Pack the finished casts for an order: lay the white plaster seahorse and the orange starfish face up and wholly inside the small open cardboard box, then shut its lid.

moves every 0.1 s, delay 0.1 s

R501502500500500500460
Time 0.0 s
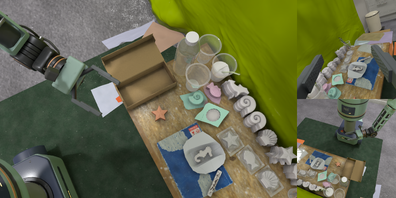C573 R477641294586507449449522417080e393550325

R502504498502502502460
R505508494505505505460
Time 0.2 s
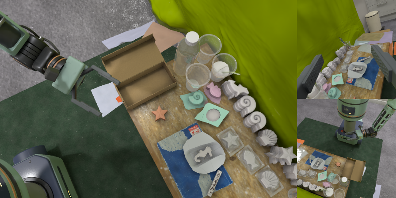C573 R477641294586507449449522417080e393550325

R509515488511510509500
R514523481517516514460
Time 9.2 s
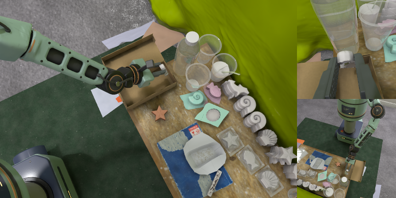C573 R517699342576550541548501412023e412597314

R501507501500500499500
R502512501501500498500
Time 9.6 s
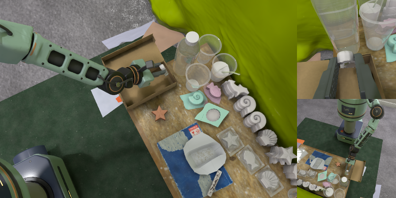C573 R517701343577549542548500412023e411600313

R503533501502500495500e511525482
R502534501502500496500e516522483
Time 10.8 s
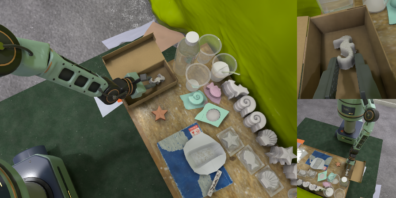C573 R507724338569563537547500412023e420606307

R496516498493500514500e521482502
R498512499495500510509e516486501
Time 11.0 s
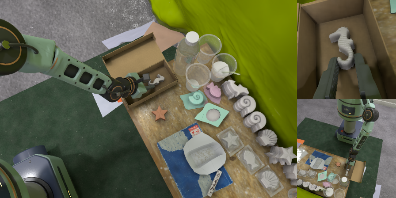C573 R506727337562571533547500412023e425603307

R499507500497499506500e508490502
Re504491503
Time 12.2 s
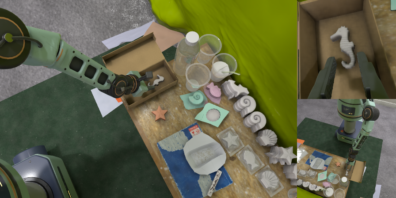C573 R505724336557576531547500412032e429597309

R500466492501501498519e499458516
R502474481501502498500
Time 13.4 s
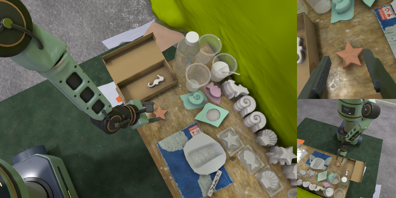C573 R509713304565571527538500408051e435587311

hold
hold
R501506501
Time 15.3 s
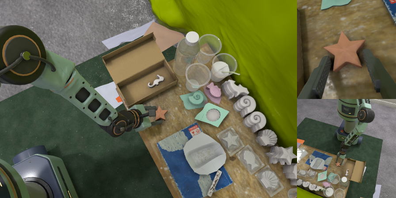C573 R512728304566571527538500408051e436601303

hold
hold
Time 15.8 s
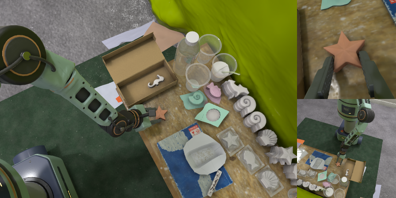C573 R512728304565571527538500408038e436601303

hold
hold
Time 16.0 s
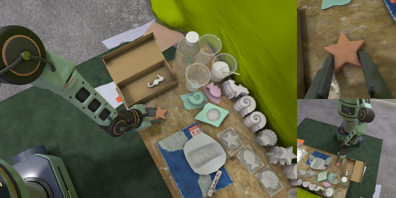C573 R512728304566571527538500408038e435601304

R501496500
R500489500
R500477500501499501500
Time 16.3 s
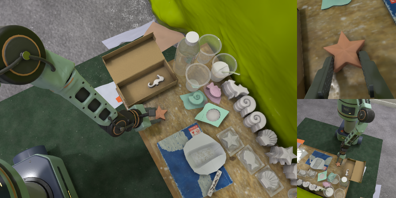C573 R512727304566571527538500408038e435601304

R498469502
R493467508500498501500
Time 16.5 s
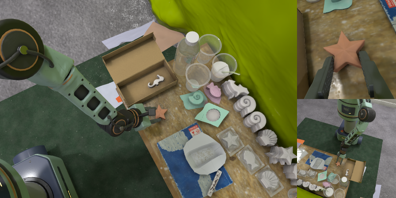C573 R511724304565571527539500408038e436598305

R485472518500497500500e487466520
R474482531500496500500e476474521
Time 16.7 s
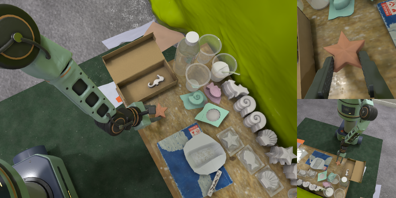C573 R511717305565571528540501408038e436591308

R466491541500495500500e466482521
R461498547500494500500e462489519
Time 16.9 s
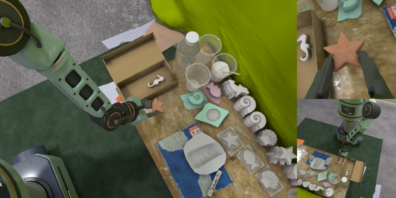C573 R507713310564571530542501409038e433586312

R463500546500494500500e462491516
R470501537500495500500e470493512
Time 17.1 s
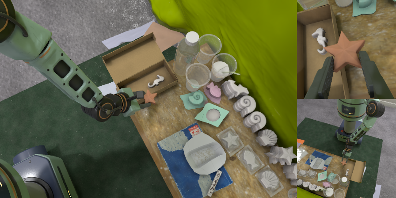C573 R499712318563571532545501411038e426585315

R479502526e476493509
R489502514e488496505
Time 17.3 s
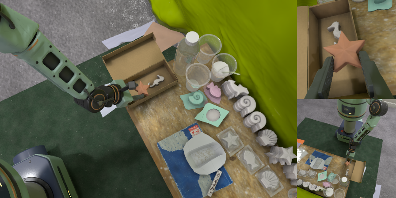C573 R493711325562571534548501412038e420584317

R496502506500499500500
hold
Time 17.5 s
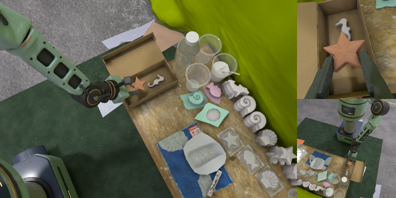C573 R490712329561571535549500413038e418584318

hold
hold
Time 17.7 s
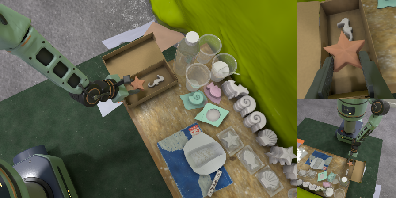C573 R490712329561571535549500413038e418584318

R500506500
R500511500
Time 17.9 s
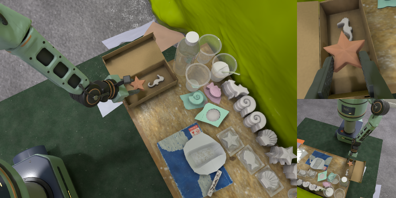C573 R490712329561571535549500413038e418584318

R500520501
R501526501
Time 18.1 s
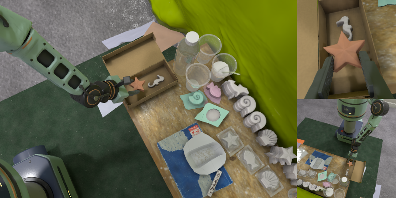C573 R490714329561571535549500413038e418585318

R500530501
R500529501
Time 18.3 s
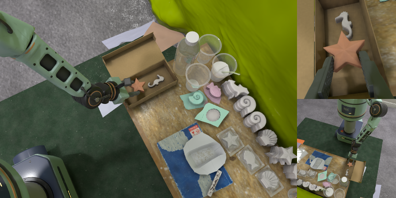C573 R490718329561571535549500413038e417589316

R500524501
R500518500
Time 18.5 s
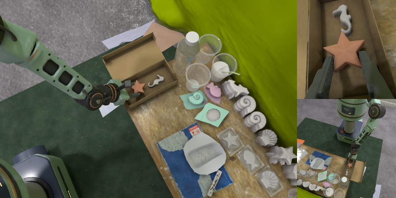C573 R490723329561571535549500413038e417594314

R500512500
R500508500500501500510
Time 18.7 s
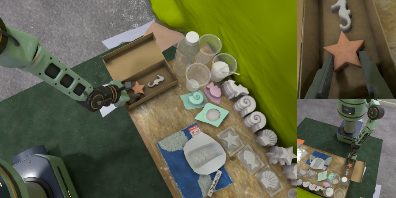C573 R490726329561571535549500413038e417598313

R501505501500500500509
hold
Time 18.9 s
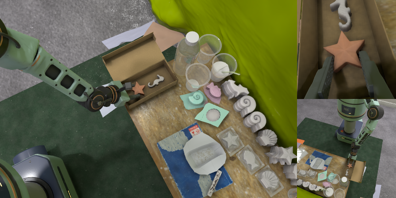C573 R490727329561571535549500413038e416599312

R501502500500500500500
hold
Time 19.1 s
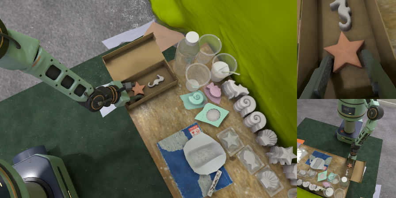C573 R490727329561571535549500413047e416600312

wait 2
R499497499
R498491499e498484508
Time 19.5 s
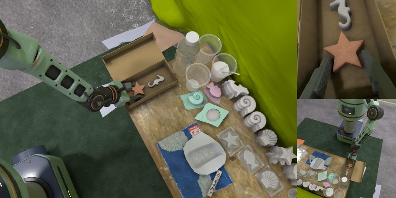C573 R490727329562571535549500413047e416600312

R496480498e497473513
R493472498500500500460e495466516
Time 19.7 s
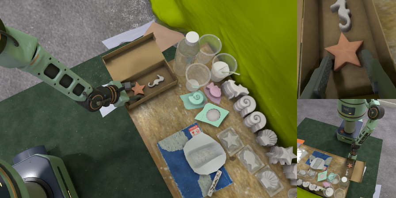C573 R489725329562571535549500413047e416598313

R488468499501501500460e490464517
R482470501503503500460e484466516
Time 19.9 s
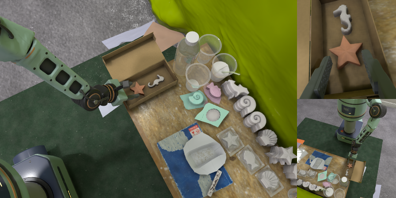C573 R488719328562571535549501413046e416593315

R472479507507506500460e475474514
R462488513510509500500e469484511
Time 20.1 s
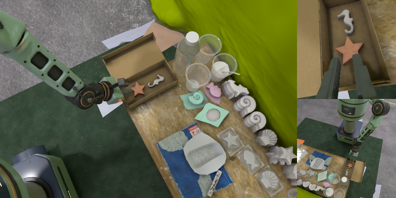C573 R484713328562570535547502412005e414587318

R456498520513510500500
R455506525513510499500
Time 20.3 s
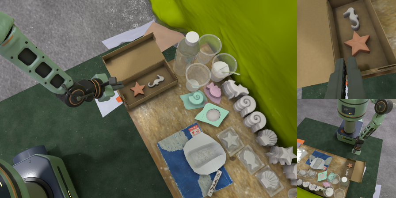C573 R477711331564567536542509410002e409584320

R461515530511508499500
R467521534508505498500e472519496
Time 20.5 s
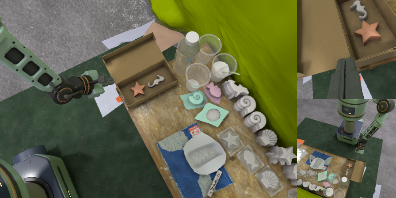C573 R469712336567564538536516408000e403584320

R475524535505502498500
R480525534502501497500
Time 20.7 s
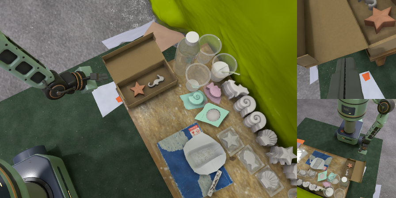C573 R463716342569561539534520408000e398588320

R486521528501500498500
R490516519
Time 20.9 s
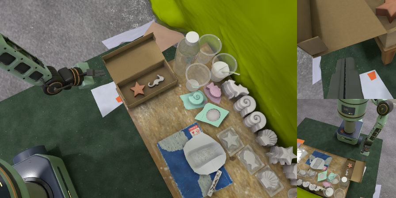C573 R460720348570559539534520408000e395593318

R495509510
hold
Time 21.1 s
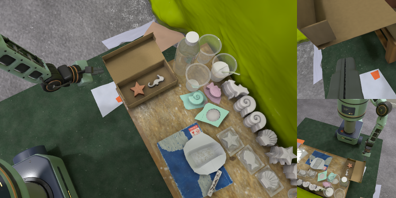C573 R458723351571559539534520408000e394597316

hold
hold
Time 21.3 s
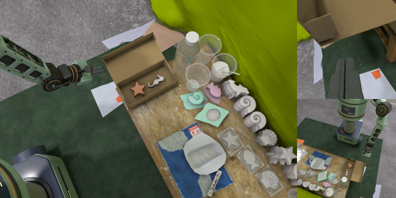C573 R458723351570559539534520408000e394598316

R504502502
R508502505
R515502509501500500500
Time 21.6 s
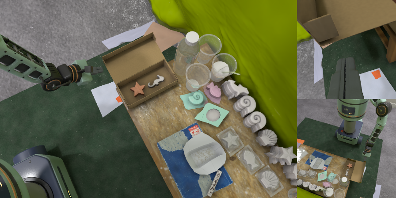C573 R458723352570559539534521408000e394598316

R519501512
R519497510
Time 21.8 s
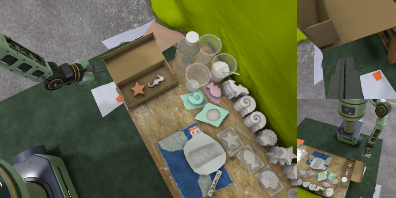C573 R460723353570559540534521408000e395598316

R516491508
R512483503
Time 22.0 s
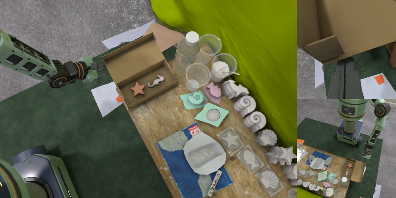C573 R464723355570559540534521408000e398599315

R508477499
R506474494
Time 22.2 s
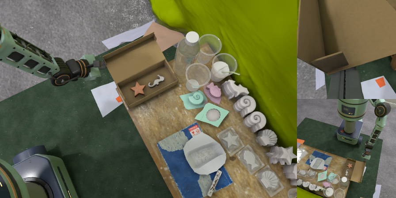C573 R466720356570559540534521409000e399596316

R506473491
R508475487
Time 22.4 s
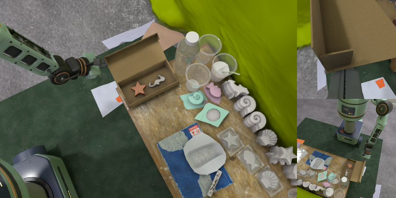C573 R467715355570559540534521409000e398591319

R510477484
R512480481e505475507
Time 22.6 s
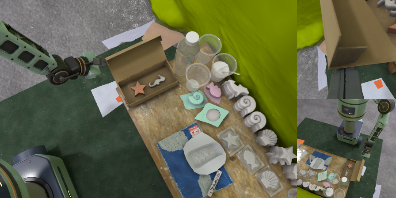C573 R468710353570559540534521409000e398586320

R513483479e507478505
R514486477e508481504
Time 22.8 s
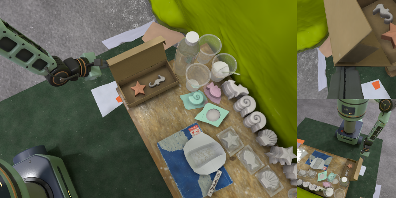C573 R470706349570559540534521409000e399582321

R514489475e508486503
R516493474e510489502
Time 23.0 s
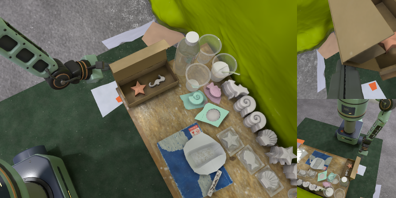C573 R472702345570559540534521409000e401579322

R517497474e513493500
R518501475499500501500
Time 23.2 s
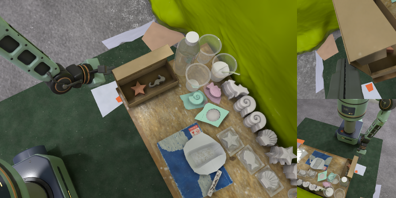C573 R475701341570559540534521409000e403577322

R519505475499500502500
R521510477499500502500
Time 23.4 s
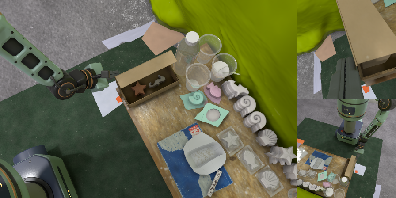C573 R478700336570559540534521408000e407577322

R524514480499500502500
R526517484
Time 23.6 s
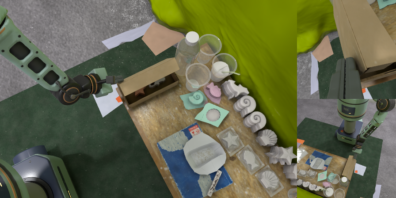C573 R482701332569560540534521408000e410578321

R528519488
R528521491
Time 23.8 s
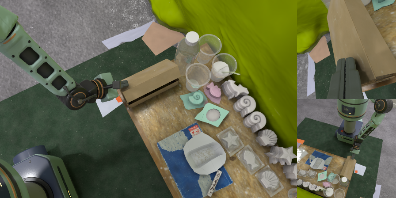C573 R487704329569561539534521408000e414581320

R527523494
R523523496e517517489
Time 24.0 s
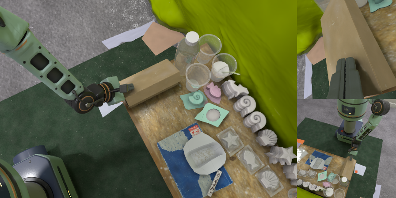C573 R491707327569561539534521408000e418585318

R517522498
R511520498
